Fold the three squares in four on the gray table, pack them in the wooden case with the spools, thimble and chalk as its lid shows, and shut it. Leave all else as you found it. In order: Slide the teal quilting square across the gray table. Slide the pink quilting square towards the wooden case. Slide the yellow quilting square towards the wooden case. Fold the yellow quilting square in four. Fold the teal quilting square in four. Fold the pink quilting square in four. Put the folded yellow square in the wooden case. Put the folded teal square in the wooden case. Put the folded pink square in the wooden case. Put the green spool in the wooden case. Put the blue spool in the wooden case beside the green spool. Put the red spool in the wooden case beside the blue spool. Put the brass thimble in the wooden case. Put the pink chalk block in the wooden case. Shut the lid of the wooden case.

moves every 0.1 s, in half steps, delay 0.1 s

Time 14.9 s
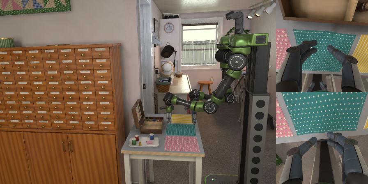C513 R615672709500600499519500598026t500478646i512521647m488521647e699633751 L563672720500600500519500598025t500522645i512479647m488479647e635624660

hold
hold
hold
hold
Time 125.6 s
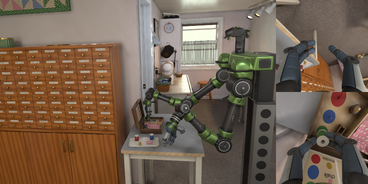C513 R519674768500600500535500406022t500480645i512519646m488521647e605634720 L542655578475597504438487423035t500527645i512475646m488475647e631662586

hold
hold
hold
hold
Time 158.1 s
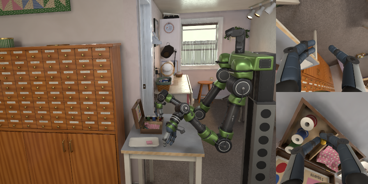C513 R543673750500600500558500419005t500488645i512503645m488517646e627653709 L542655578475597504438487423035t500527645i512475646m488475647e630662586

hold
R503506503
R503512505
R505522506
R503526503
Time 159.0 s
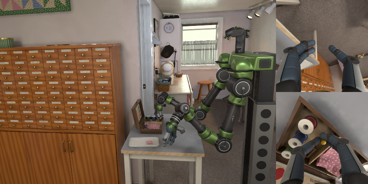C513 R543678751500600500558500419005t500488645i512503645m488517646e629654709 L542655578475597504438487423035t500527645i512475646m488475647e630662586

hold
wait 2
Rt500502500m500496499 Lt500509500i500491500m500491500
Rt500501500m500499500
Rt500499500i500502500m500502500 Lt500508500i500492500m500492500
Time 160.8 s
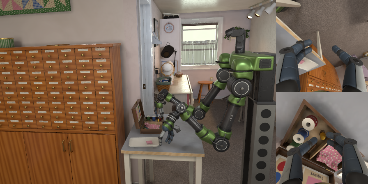C513 R543667750500600500561500421024t500479645i512520647m488520647e626652710 L537659594481598503425488435053t500536646i512465646m488465647e626661590

R521412414500474500500 L453532651492544487500
R528436383500472500500 L453532649493544487500
R532454365498472499500 L453534649494544486500
R533460361498472499500 L452534648496546486500
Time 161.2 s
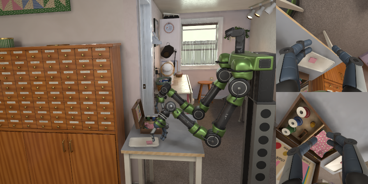C513 R547654733499600501573501432024t500479645i512520647m488520647e625653705 L528665620490600501410492457053t500536646i512465646m488465647e618657599

R533464360498472499500 L452534648496546486500
R533466361500472500500 L452532648498546487500
R532464359500472500500 L451532650500544487500
R526470384499476497500 L462526622502536488500
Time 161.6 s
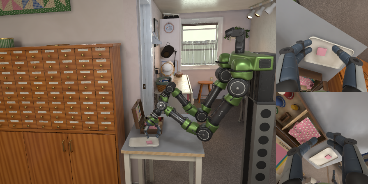C513 R552648709499600501584501445024t500479645i512520647m488520647e627654696 L520671646500600500401500483053t500536646i512465646m488465647e607650610

R516482428 L477516574502522494500
hold
R504498493 L500500506502502501500
hold
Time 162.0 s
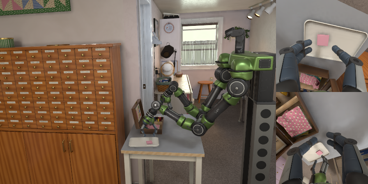C513 R554646700500600500587500451024t500479645i512520647m488520647e627654693 L517674655503600500400503493053t500536646i512465646m488465647e603646614

hold
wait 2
L501498498
L503496497
hold
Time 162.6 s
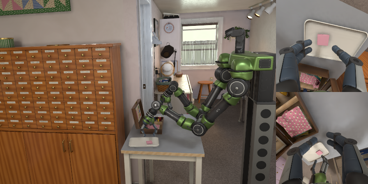C513 R554646700500600500587500451024t500479645i512520647m488520647e627654693 L517674655503600500400503493053t500536646i512465646m488465647e603646614

hold
hold
L500538494
L499574491500498500500
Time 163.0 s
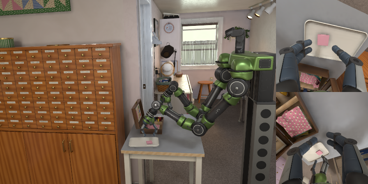C513 R554646700500600500587500451024t500479645i512520647m488520647e627654693 L517673655502600500400503493053t500536646i512465646m488465647e604646614

L499588489
L500570494
L501540498
L503518499
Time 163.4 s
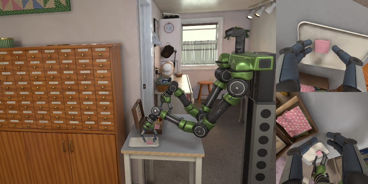C513 R554646700500600500587500451024t500479645i512520647m488520647e627654693 L517687654503600500400503492053t500536646i512465646m488465647e606648612

hold
hold
hold
Lt500496500i500504500m500504500
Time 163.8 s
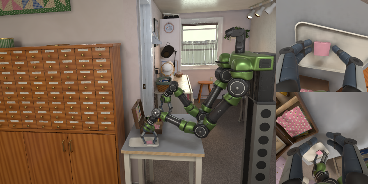C513 R554646700500600500587500451024t500479645i512520647m488520647e627654693 L517688654502600500400502492053t500536645i512465646m488465647e606648612

Lt500495500i500505500m500505500
Lm500505500
Lt500495500i500505500m500505500
Lt500495500i500505500m500505500
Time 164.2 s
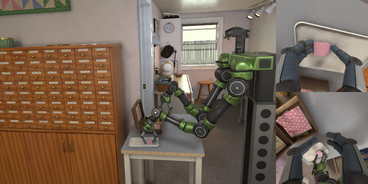C513 R554646700500600500587500451024t500479645i512520647m488520647e627654693 L517688654502600500400502492045t500533645i512470646m488470647e606648612

Li500505500m500505500
Lt500499500i500505500m500505500
Lt500498500i500501500m500501500
Lt500494499i500503499m500503499
Lt500490498i500505498m500505498
L503498499
L504470499502498501500i500506499m500506499
L504436499511494505500
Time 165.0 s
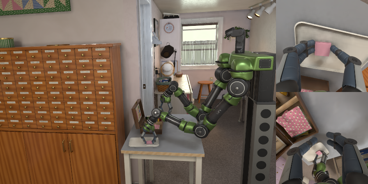C513 R554646700500600500587500451024t500479645i512520647m488520647e627654693 L517688654502600500400502492040t500530645i512474646m488474646e606649612

L510402503531482520500
L521392507554468536500m500507498
R503498497 L543414518573458548500
R500498492 L560442529583452555500
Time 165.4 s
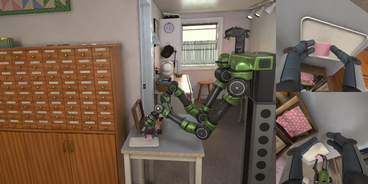C513 R554646700500600500587499451024t500479645i512520647m488520647e627654693 L518672655487597520403492479039t500530645i512473647m488474647e615654607

R486498471 L569468540585452556500
R471498447 L570480545583452555500
R461498431 L567488546580456552500
R460500427 L563494545575460549500
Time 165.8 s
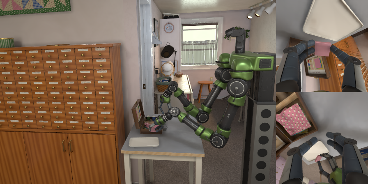C513 R551645695500600500587499450024t500479645i512520647m488520647e624652690 L528666663448568552419481445039t500530645i512473647m488474646e639663595

R463500430 L562494544571462547500
R463498430 L561494546569462547500
R463498430499500502500 L561492546571462549500
R469498440 L552490541562468542500
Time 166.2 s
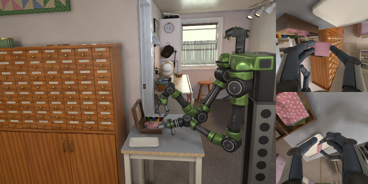C513 R544645682501600500587499450024t500479645i512520647m488520647e619649684 L538664670421526556440490421039t500530645i512473647m488474646e649664589

R482500463 L534490525539480529500
L515492511519492514500
hold
hold
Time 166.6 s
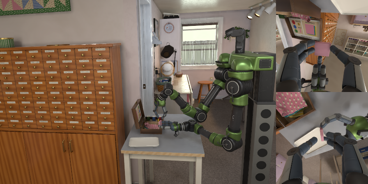C513 R540646676500600500587500450024t500479645i512520647m488520647e618648682 L543663674413500549451500413039t500530645i512473647m488474646e648664590

R502498501
hold
hold
L504500501
hold
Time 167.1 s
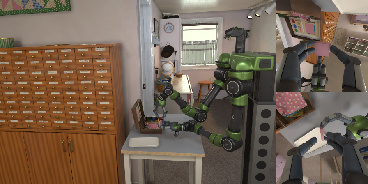C513 R540646676500600500587500451024t500479645i512520647m488520647e618648682 L543663674413500550450500413039t500530645i512473647m488474646e648664590

R502498501
hold
hold
R501526496
R502550492
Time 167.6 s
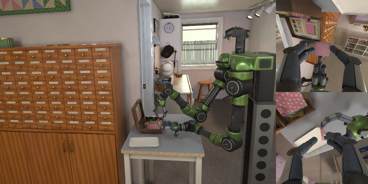C513 R540646676500600500587500451024t500479645i512520647m488520647e618648682 L543663675413500550450500413039t500530645i512473647m488474646e648664590

R502560492
R502550494
R503532499
R503514499
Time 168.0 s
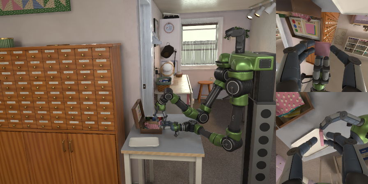C513 R540656675500600500587500451024t500479645i512520647m488520647e623651683 L543663675413500550450500413039t500530645i512473647m488474646e648664590

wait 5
R503498499
hold
hold
Rt500505500i500495500m500495500
hold
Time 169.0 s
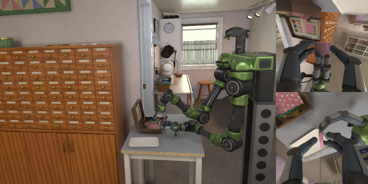C513 R540656675500600500587500451022t500480645i512519647m488519647e623651683 L543663675413500550450500413039t500530645i512473647m488474646e648664590

Rt500505500i500495500m500495500
Rt500505500i500494500m500495500
Rt500505500i500495500m500495500
Rt500505500i500494500m500495500
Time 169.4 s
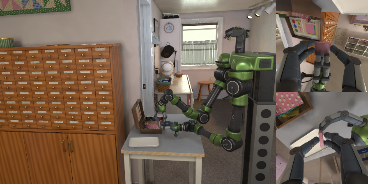C513 R540656675500600500587500451009t500486646i512512647m488513647e623651683 L543663675413500550450500413039t500530645i512473647m488474646e648664590

Rt500501500i500494500m500495500
Rt500499500i500497500m500495500
Rt500504499i500498499m500498499
Rt500509496i500496497m500497498
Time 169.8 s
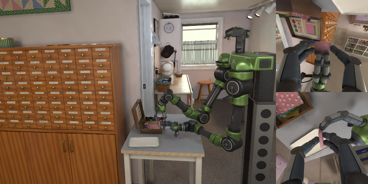C513 R540656675500600500587500451006t500486646i512509647m488510647e623651683 L543663675413500550450500413039t500530645i512473647m488474646e648664590

Rt500513495i500493497m500495497
Rt500512495i500492497m500493497
Ri500491497m500492497
Ri500491496
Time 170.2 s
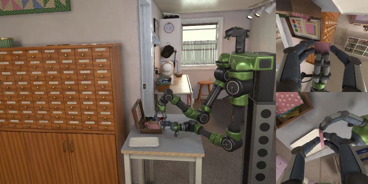C513 R540656675500600500587500451004t500489645i512510647m488511647e623651683 L543663675413500550450500413039t500530645i512474647m488474646e648664590

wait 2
Lt500496499i500503499m500503499
Lt500501500i500500501m500501500
Lt500502500i500498500m500499500
Lt500503500i500497500m500497500
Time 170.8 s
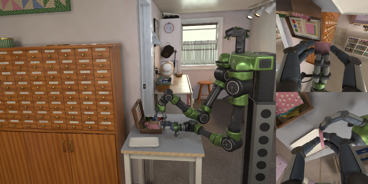C513 R540656675500600500587500451004t500489645i512509647m488511647e623651683 L543663675413500550450500413041t500531645i512473647m488473646e648664590

Lt500503500i500496500m500496500
Lt500505500i500493500m500493500
Lt500503500
hold
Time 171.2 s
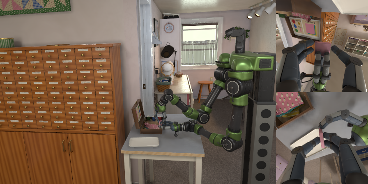C513 R540656675500600500587500451004t500489645i512510647m488511647e623651683 L543663675413500550450500413050t500535645i512468647m488468647e648664590

hold
hold
L515498492
R504498501 L541498477
R516494528500502500500 L557494459
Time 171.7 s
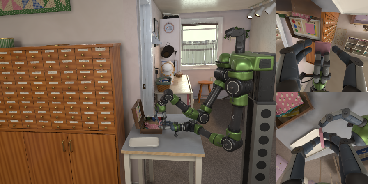C513 R540656675500600500587500451004t500489645i512510647m488511647e623651683 L544663674413500550450500413053t500536645i512465647m488465646e649664588

R537488576500506500500 L555488444
R531488621500524500500 L542478433
R502496647500550500500 L523472426
R465504652498572499500 L512474435
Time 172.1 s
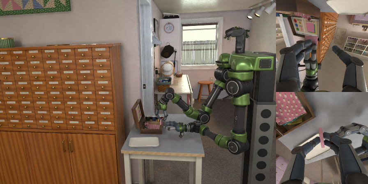C513 R544655689500600500583500444004t500489645i512510647m488511647e625653689 L553661664413500550450500413053t500536645i512465647m488465646e656664577

R442508652498584499500 L502482459
R432510651498588499500 L502492482
R430510650498590499500 L501496496
R430508650498590499500
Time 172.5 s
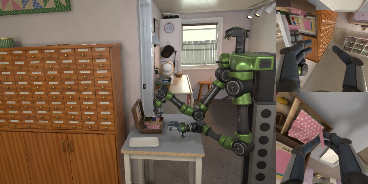C513 R535656715500600497546498411004t500489645i512510647m488511647e614646698 L553658657413500550450500413053t500536645i512465647m488465646e659664574

R432508651500590500500
R443518650501580498500
R462534647501562498500
R483552621500540500500
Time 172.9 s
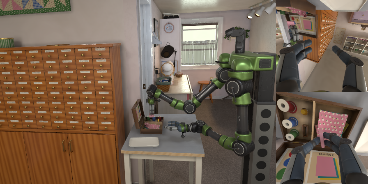C513 R523659741500600496497496400004t500489645i512510647m488511647e601633710 L553658657413500550450500413053t500536645i512465647m488465646e659664574

R496564574 L503498499
R501558530501508503500
R501536504t500509496m500491496
hold
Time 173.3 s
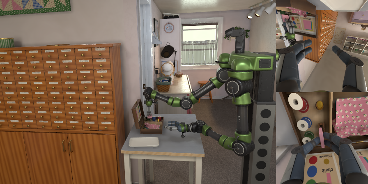C513 R522669754499600496484496401004t500489645i512510647m488511647e601631715 L553658658413500550450500413053t500536645i512465647m488465646e659664574

hold
hold
hold
R505500497
R508504494
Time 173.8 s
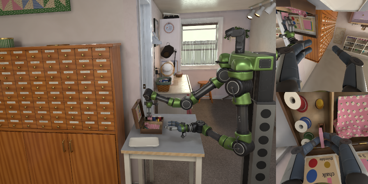C513 R522670754499600496484496401004t500489645i512509647m488510646e601632714 L553658657413500550450500413053t500536645i512465647m488465646e659664574

R508512494
R505518497
R503526499
R503530499
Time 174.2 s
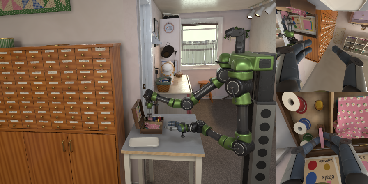C513 R523673753499600496484496401004t500489645i512509647m488510646e602633714 L553658657413500550450500413053t500536645i512465647m488465646e659664574

R503524499
hold
hold
hold
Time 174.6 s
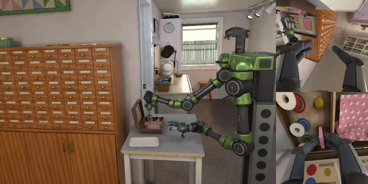C513 R522676753499600497484496401004t500489645i512509646m488510646e602633714 L553658657413500550450500413053t500536645i512465647m488465646e659664574

hold
R506502500t500505498i500496498m500496498
R506500500t500499500i500499500m500499500
R504498499t500498500i500501500m500501500
R504490499t500497500i500503500m500503500
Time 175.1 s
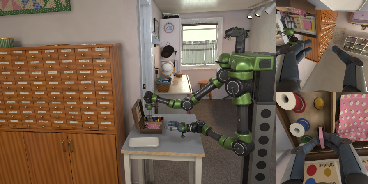C513 R523676753499600496484496401006t500487645i512510646m488511646e603633714 L553658657413500550450500413053t500536645i512465647m488465646e659664574

R503460499t500497500i500504500m500504500
R503424499500498500500t500492500i500509500m500508500
R499388496503482503500t500485500i500517500m500515500
R499366491506462506500t500478500i500523500m500522500
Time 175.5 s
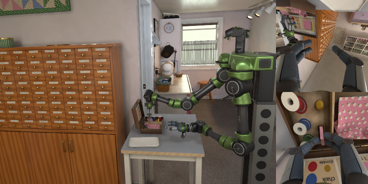C513 R523669753499600496485496401018t500481645i512516646m488517646e602632714 L553658657413500550450500413053t500536645i512465647m488465646e659664574

R494356479512438510500t500476500i500526500m500525500
R487352469515424513500
R479354460517414514500m500511500
R466362460519412512500
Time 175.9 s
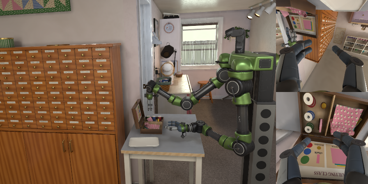C513 R521644750493600502521503402068t500457645i512542647m488542647e601632712 L553658657413500550450500413053t500536645i512465647m488465646e659664574

R437388474522410509500
R404420493524414510500
R377460512519434506500
R371488523513458506500
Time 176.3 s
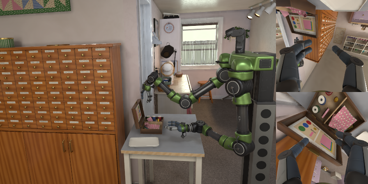C513 R509626746485598509567517427072t500455645i512544646m488544647e595624712 L553658657413500550450500413053t500536645i512465647m488465646e659664574

R407502521505480504500
hold
R488500505
hold
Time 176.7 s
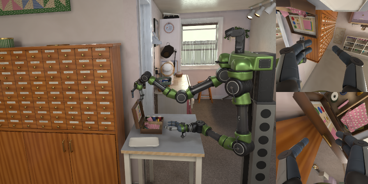C513 R493626750482598510576520438072t500455645i512544646m488544647e590616714 L553658657413500550450500413053t500536645i512465647m488465646e659664574

R503498499
R503500499500500500500
hold
R527498494499508497500t500509500i500491500m500492500
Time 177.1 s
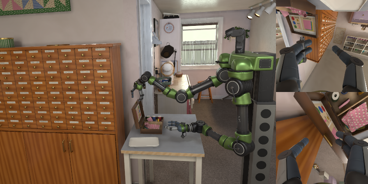C513 R493626750482598510575520438072t500455645i512544646m488544647e590616714 L553658657413500550450500413053t500536645i512465647m488465646e659664574

R573494487494522494500t500512500i500488500m500488500
R612506483487544488500t500512500i500488500m500488500
R629526488481568479500t500512500i500488500m500488500
R616560498481584473500t500512500i500488500m500488500
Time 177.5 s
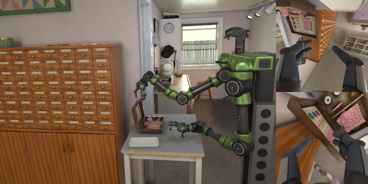C513 R506626748487599508565514426050t500466645i512533647m488533647e594623713 L553658657413500550450500413053t500536645i512465647m488465646e659664574

R588592515482592469500t500512500i500488500m500487500
R561620525487594467500t500502500i500498500m500498500
R542634532490596463500t500505499i500496499m500495499
R527638527496582467500t500501500i500499500m500498500
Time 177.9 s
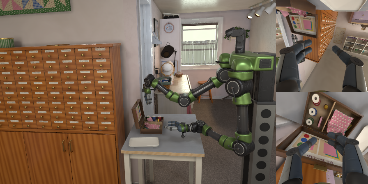C513 R521642750507600499518498402029t500477645i512523647m488523647e595624714 L553658657413500550450500413053t500536645i512465647m488465646e659664574

R509640518499558477500t500505499i500496499m500495499
R500616508502532486500t500502500i500498500m500497500
R499570502502514494500
Rt500505499i500496499m500496499
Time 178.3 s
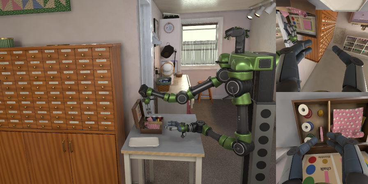C513 R522665753520598493484496401022t500480645i512520646m488519646e592618716 L553658657413500550450500413053t500536645i512465647m488465646e659664574

Rt500500501i500500501m500499500
Rt500504499i500497499m500496499
R503498499500500500500t500498501i500500501m500501501
hold
